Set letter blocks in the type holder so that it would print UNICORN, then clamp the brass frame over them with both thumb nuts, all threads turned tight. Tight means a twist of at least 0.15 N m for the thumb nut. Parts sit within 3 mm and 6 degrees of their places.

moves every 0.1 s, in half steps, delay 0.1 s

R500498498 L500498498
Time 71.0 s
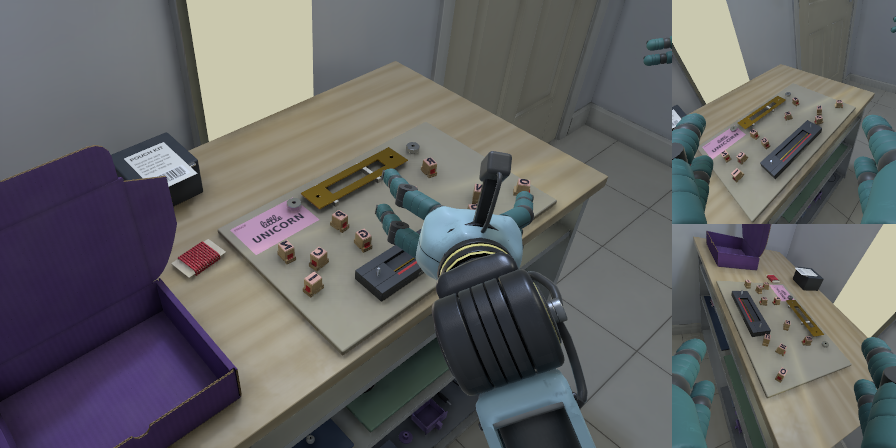C543 R631618450407537494481468593112t519434631i519566631m481566631r481434631e727546418 L536601364506534594599512489112t519566631i519434631m481434631r481566631e564617251

B503502502
B511507506
B523515513
L492504499 B534522519
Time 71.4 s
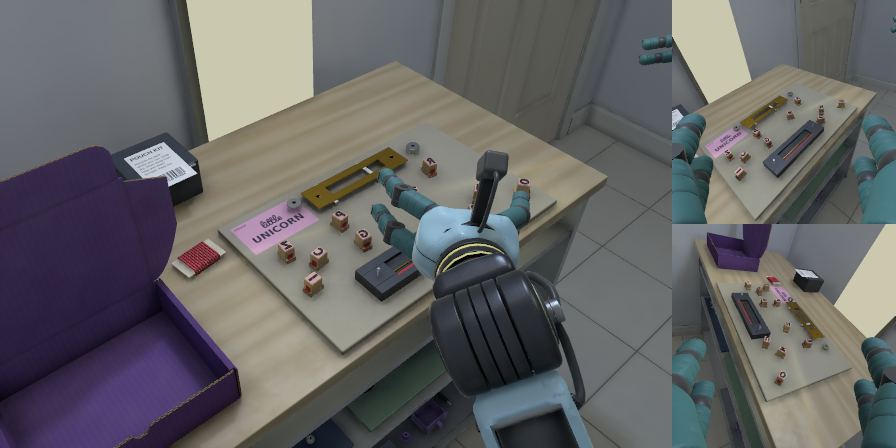C543 R628617450407536493481468593112t519434631i519566631m481566631r481434631e724546419 L534601363505534594599513491112t519566631i519434631m481434631r481566631e562617251

B543528525
B549532529
B553535531
R502500498 B555536531
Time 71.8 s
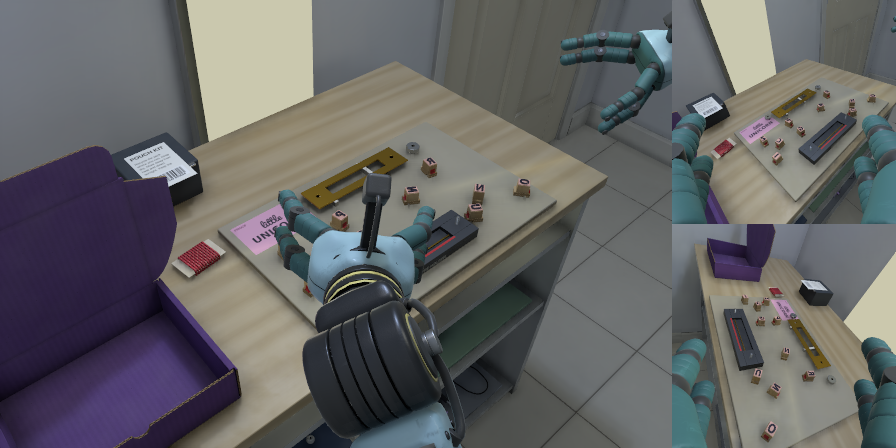C543 R595618450408537486473468591112t519434631i519566631m481566631r481434631e698546425 L508601356498534594599512498112t519566631i519434631m481434631r481566631e548617247

B554536530
B549533529
B542528525
B534522520
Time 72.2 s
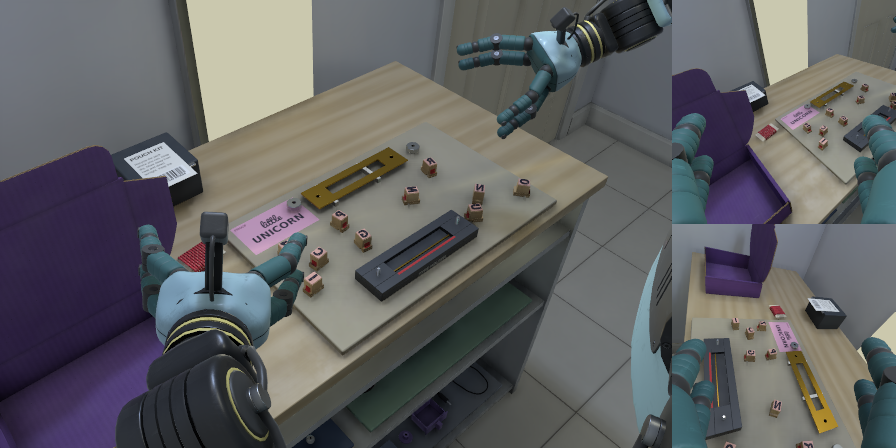C543 R558618447410537478466468588112t519434631i519566631m481566631r481434631e662546431 L479602345490534593599512506112t519566631i519434631m481434631r481566631e528617240

B525516514
B513508508
hold
hold
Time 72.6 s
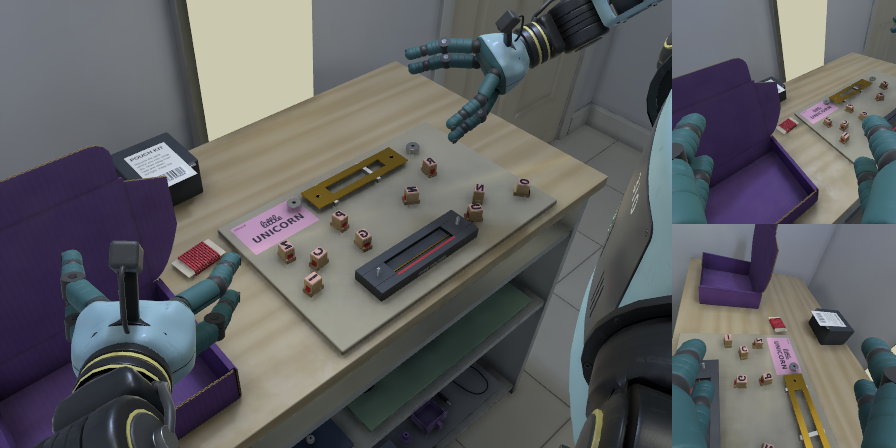C543 R543618444411537475462468587112t519434631i519566631m481566631r481434631e644546432 L468602340486534593599512510112t519566631i519434631m481434631r481566631e519617235

hold
hold
hold
hold
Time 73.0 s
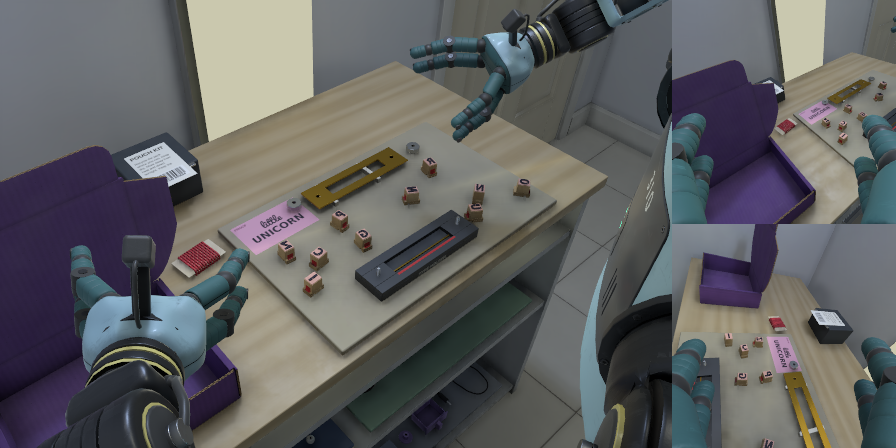C543 R545618445410537475463468587112t519434631i519566631m481566631r481434631e644546432 L469601340486534593599512510112t519566631i519434631m481434631r481566631e519617236

hold
hold
hold
hold
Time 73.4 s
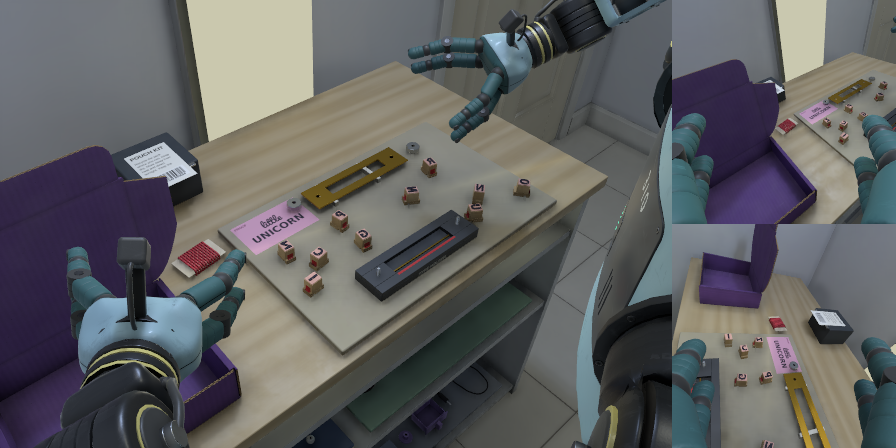C543 R544618444410537475463468587112t519434631i519566631m481566631r481434631e644546432 L469601340486534593599512510112t519566631i519434631m481434631r481566631e519617236

hold
hold
hold
Rt500492497i500507497m500500499r500500499
Rt500482491i500514493m500494502r500506502
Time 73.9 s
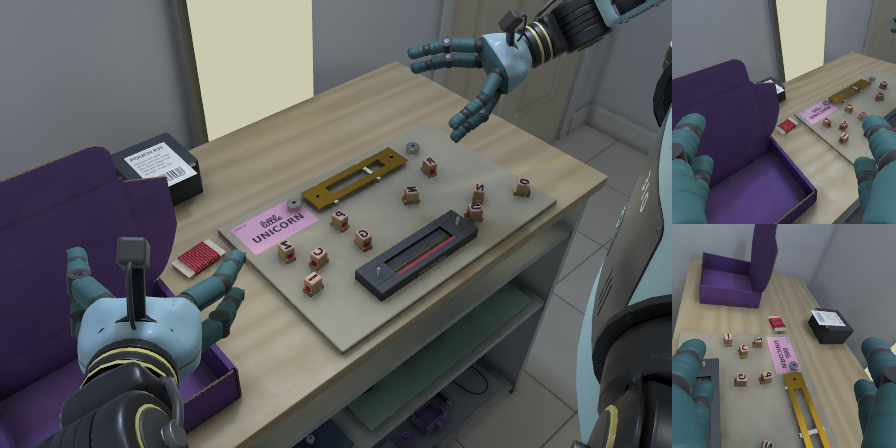C543 R544618444410537475463468587112t519434631i519566631m481566631r481434631e644546432 L469601340486534593599512510112t519566631i519434631m481434631r481566631e519617236

Rt500479487i500514492m500485504r500515504
Ri500514492m500485504r500515504
Ri500511492m500485503r500515503
Rt500497498i500508494m500484502r500516502
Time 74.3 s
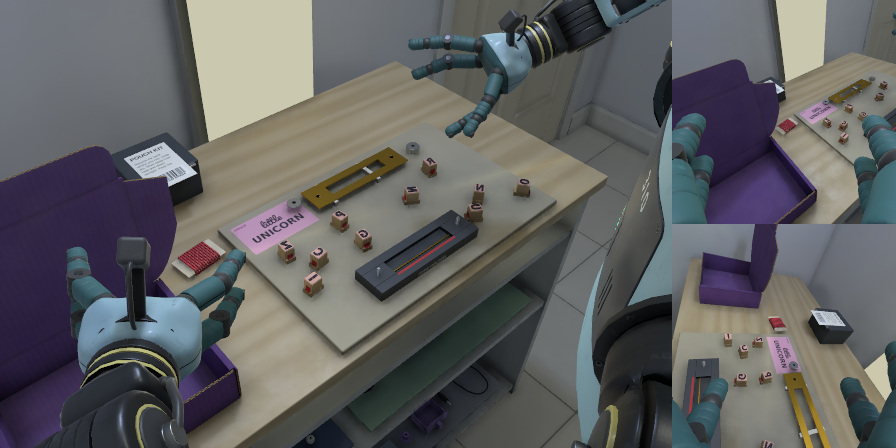C543 R544618444410537475463468587112t519413619i519581623m481553635r481447635e644546432 L469601340486534593599512510112t519566631i519434631m481434631r481566631e519617236

Ri500506495m500486501r500514501
Ri500503498m500488501r500512501
Rm500491499r500509499
Ri500501500m500493499r500507499
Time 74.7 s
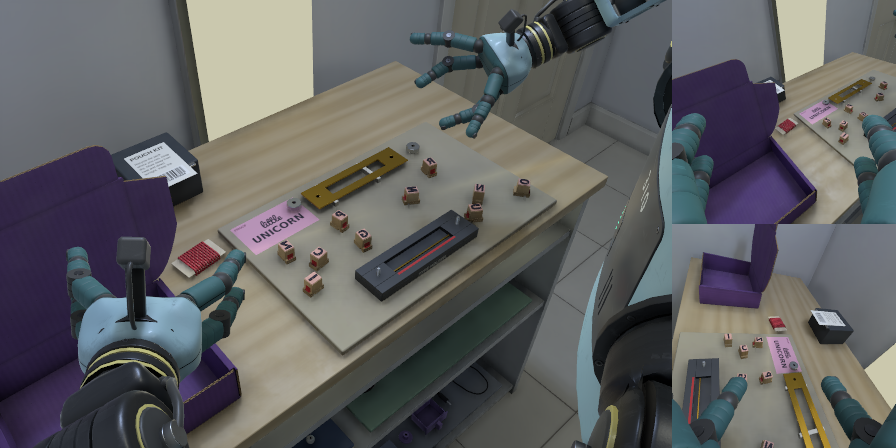C543 R544618444410537475463468587112t519411618i519588618m481538636r481462636e644546432 L469601340486534593599512510112t519566631i519434631m481434631r481566631e519617236

Rm500495499r500505499
Rm500495499r500505499
Rm500495498r500505498
Rm500495498r500505498
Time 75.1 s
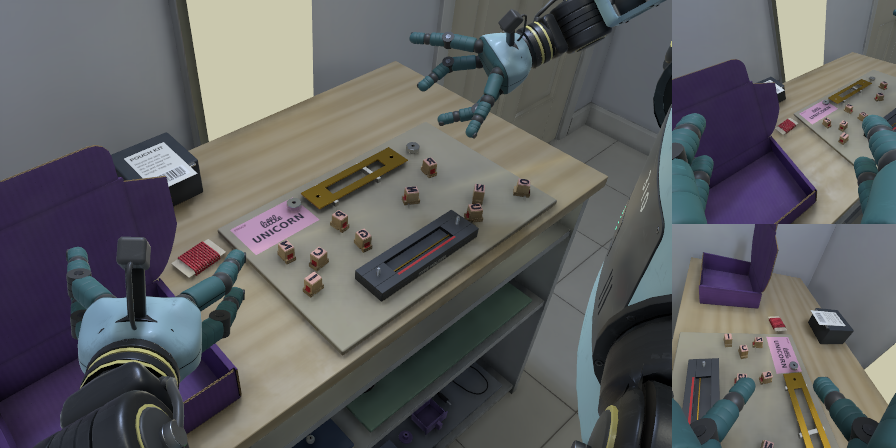C543 R544618444410537475463468587112t519411618i519589618m481531635r481469635e644546432 L469601340486534593599512510112t519566631i519434631m481434631r481566631e519617236

Rm500495498r500505498
Rm500495498r500505498
R503498496m500495498r500505498
hold
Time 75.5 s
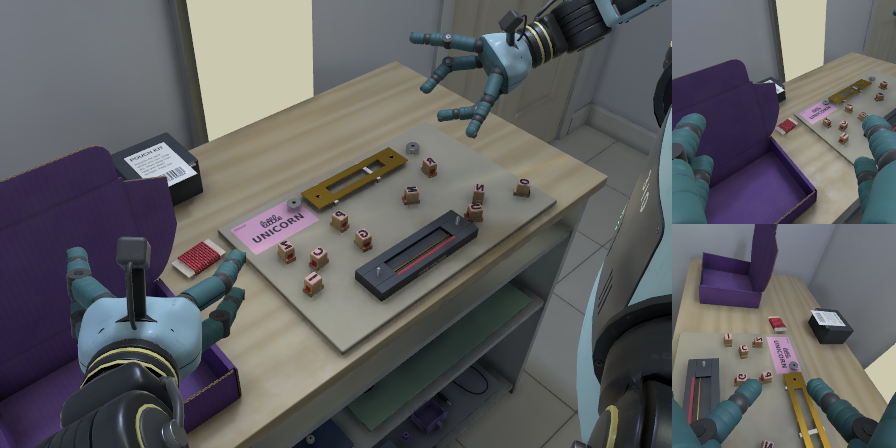C543 R544618444410537475463468587112t519411618i519589618m481526632r481474632e644546432 L469601340486534593599512510112t519566631i519434631m481434631r481566631e519617236

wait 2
R502498498
R501498494504496501500
R499500482511486504500
R496504465523472506500
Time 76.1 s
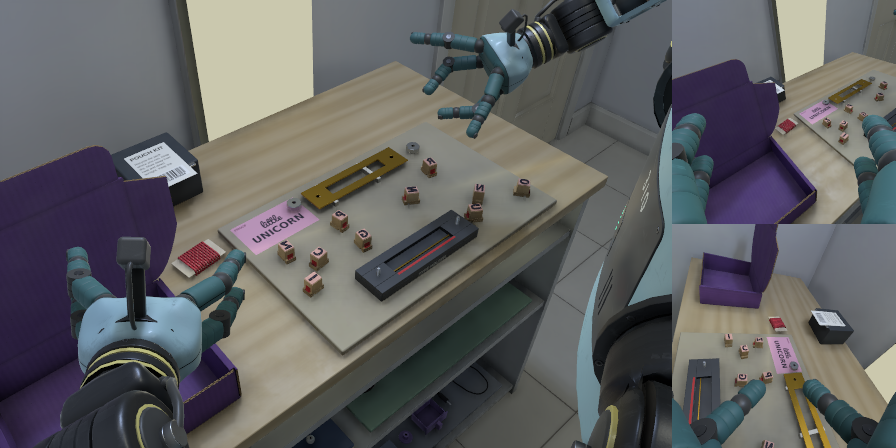C543 R544618444411537475462467586112t519411618i519589618m481523631r481477631e644546432 L469601340486534593599512510112t519566631i519434631m481434631r481566631e519617236

R493508444536452512500
R495514424550434519500
R500520407563414525500
R510530394573398533500e478538533
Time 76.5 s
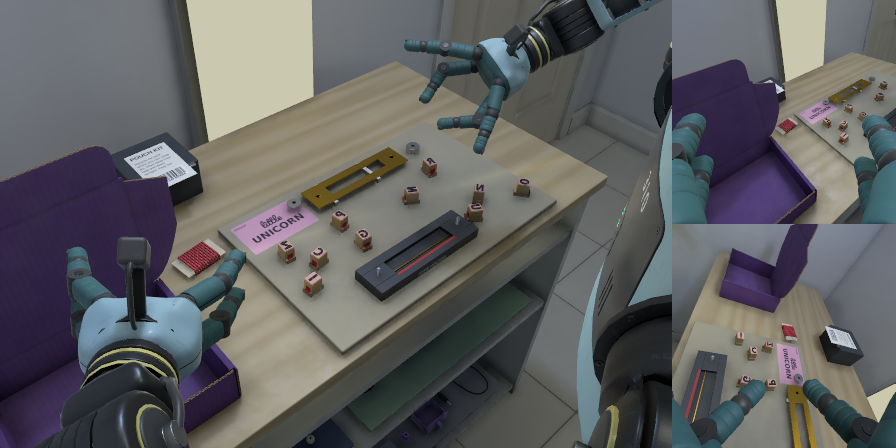C543 R543619437415537462448452570112t519411618i519589618m481523631r481477631e643548434 L469601340486534593599512510112t519566631i519434631m481434631r481566631e519617236

R523542390582384543500e475546536
R537554395588370552500e473554538
R548568409593358561500
R556580433596346567500
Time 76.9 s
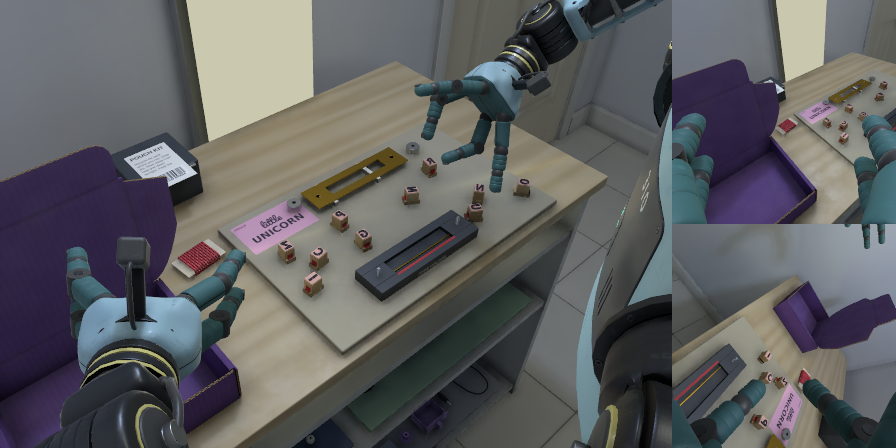C543 R547626417442546432441419495112t519411618i519589618m481523631r481477631e638556441 L469601340486534593599512510112t519566631i519434631m481434631r481566631e519617236

R559592466596340569500
R551598501595336571500
R537600535594336567500
R515594568593338563500
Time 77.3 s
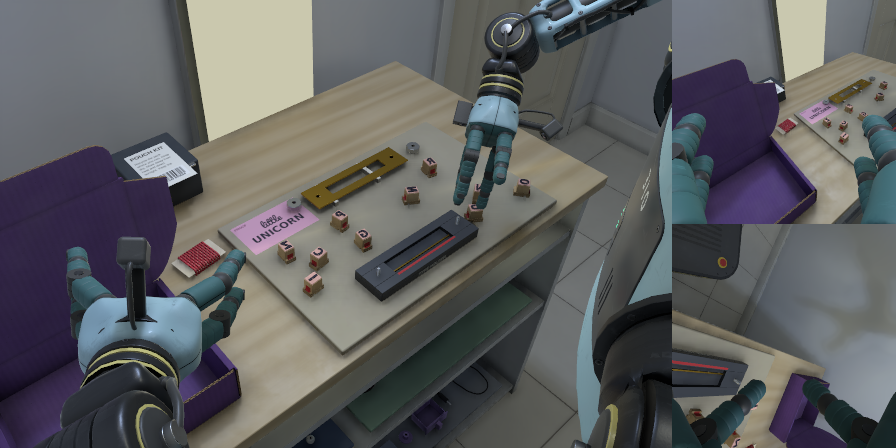C543 R556639411479566428499426433112t519411618i519589618m481523631r481477631e633564445 L469601340486534593599512510112t519566631i519434631m481434631r481566631e519617236

R492582594592346555500
R470564615591356546500
R452544624589370536500e464574508
R442522626587384527500e467568504
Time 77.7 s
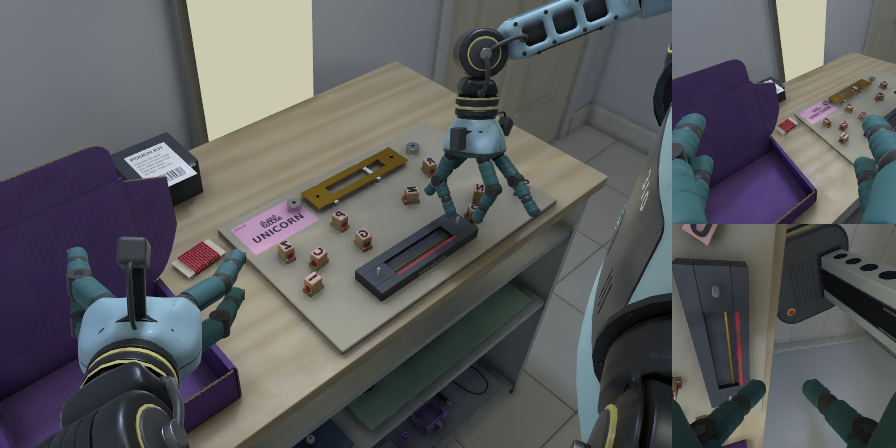C543 R556655427503594467583479448112t519411618i519589618m481523631r481477631e626578449 L469601340486534593599512510112t519566631i519434631m481434631r481566631e519617236

R436504621584402519500e469566501
R438486613577418511500e474560498
R444476600570434508500e474550496
R453470583560450504500e481542495
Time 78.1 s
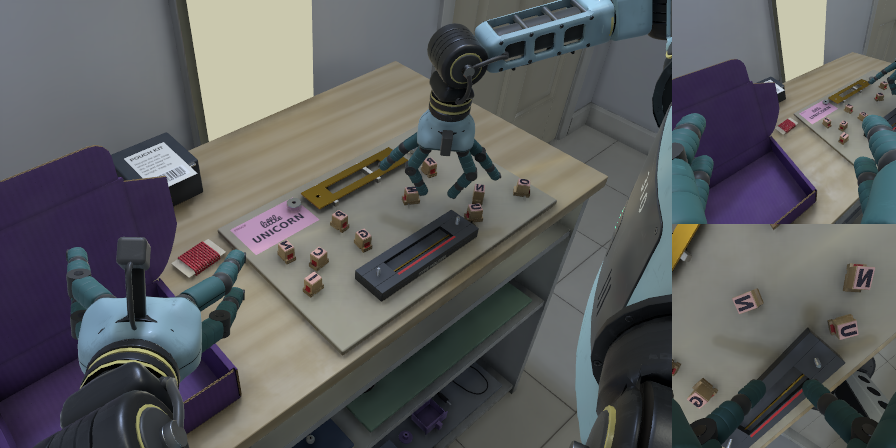C543 R547657444500600507600501491112t519411618i519589618m481523631r481477631e622586449 L469601340486534593599512510112t519566631i519434631m481434631r481566631e519617236

R464470565548464502500e485532495
R476474547536476500500e489526496
R485482528524484500500
hold
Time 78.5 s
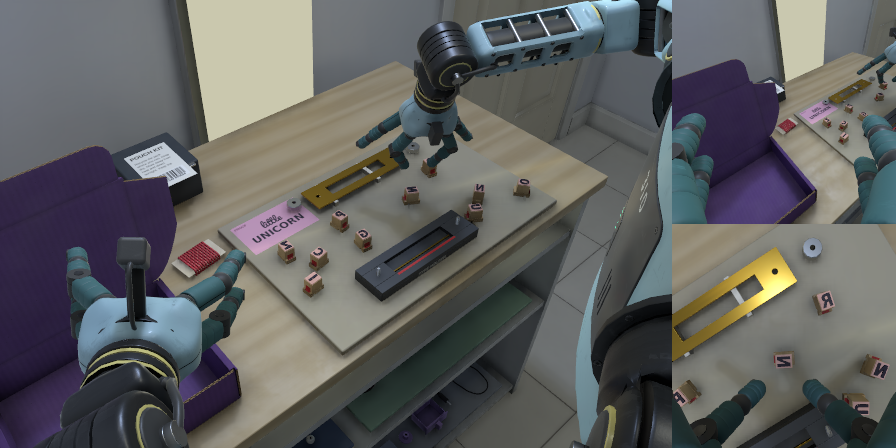C543 R541652457494594533599501516112t519411618i519589618m481523631r481477631e620592448 L469601340486534593599512510112t519566631i519434631m481434631r481566631e519617236

hold
hold
hold
R502506498
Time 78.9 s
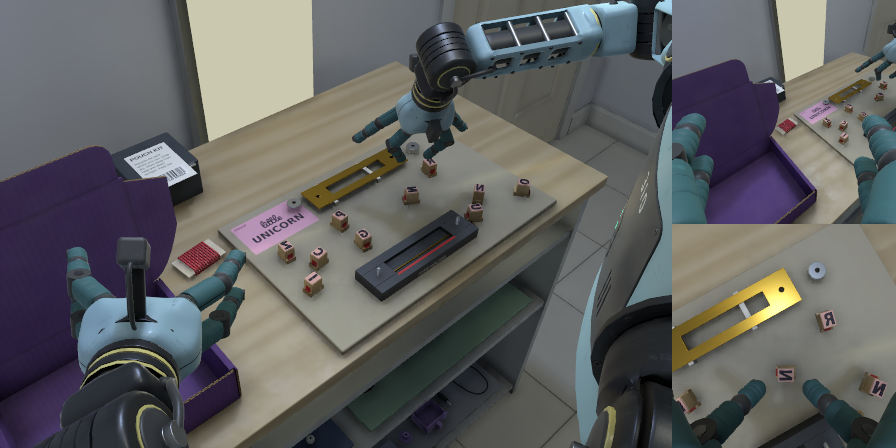C543 R540651459492592538598500519112t519411618i519589618m481523631r481477631e619593448 L469601340486534593599512510112t519566631i519434631m481434631r481566631e519617236

R502516498
R505530497
R505540497
R505544497
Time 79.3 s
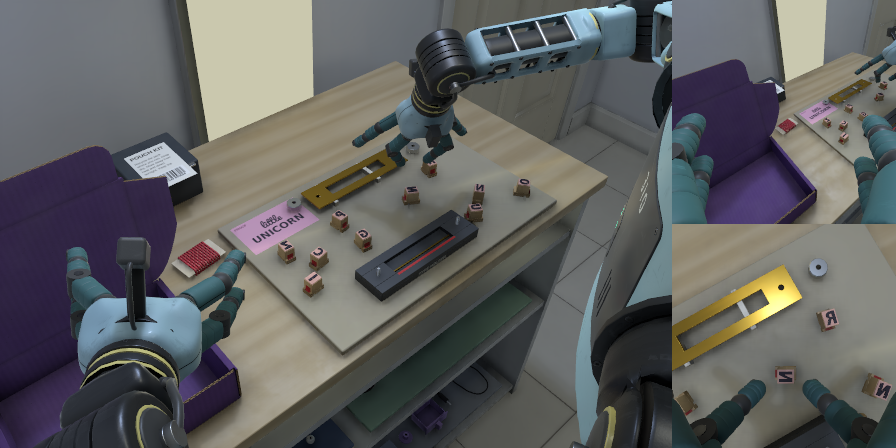C543 R540655459492592538598500519112t519411618i519589618m481523631r481477631e619594448 L469601340486534593599512510112t519566631i519434631m481434631r481566631e519617236

R505542497
R502536498
R502526498
R502516498
